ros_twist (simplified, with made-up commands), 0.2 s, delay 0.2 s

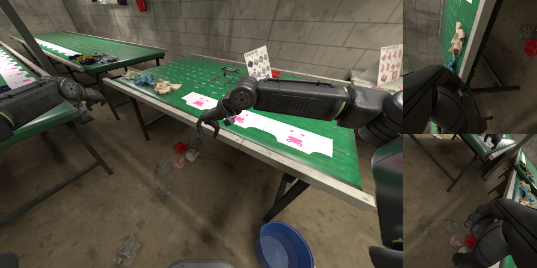R 512 -23 136, 0 0 -100, 50 87 0, 40, tips 13 13 104, 20 66 105, 5 66 105, -8 34 55, -18 33 50. L 705 504 135, 30 51 -81, -87 50 -1, 25, tips 12 -13 105, 12 -66 106, 5 -37 63, -8 -33 56, -18 -33 51. Base. Head 0 42. Camera 140 2 470, 74 0 -67, 0 -100 0

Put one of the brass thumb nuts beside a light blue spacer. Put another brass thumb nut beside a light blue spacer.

right_twist: {linear: {x: 0.000, y: 0.000, z: 0.000}, angular: {x: 0.00, y: 0.00, z: 0.00}}
right_gripper: {position: 0.040}
right_thumb: {thumb_x: 0.000, thumb_y: 0.000, thumb_z: 0.000}
right_index: {index_x: 0.000, index_y: 0.000, index_z: 0.000}
right_middle: {middle_x: 0.000, middle_y: 0.000, middle_z: 0.000}
right_ring: {ring_x: 0.000, ring_y: 0.000, ring_z: 0.000}
right_little: {little_x: 0.000, little_y: 0.000, little_z: 0.000}
left_twist: {linear: {x: 0.000, y: 0.000, z: 0.000}, angular: {x: 0.00, y: 0.00, z: 0.00}}
left_gripper: {position: 0.026}
left_thumb: {thumb_x: 0.000, thumb_y: 0.000, thumb_z: 0.000}
left_index: {index_x: 0.000, index_y: 0.000, index_z: 0.000}
left_middle: {middle_x: 0.000, middle_y: 0.000, middle_z: 0.000}
left_ring: {ring_x: 0.000, ring_y: 0.000, ring_z: 0.000}
left_little: {little_x: 0.000, little_y: 0.000, little_z: 0.000}
cmd_vel: {linear: {x: 0.057, y: 0.030}, angular: {z: -0.10}}
head: {pan: 0.00, tilt: 0.00}
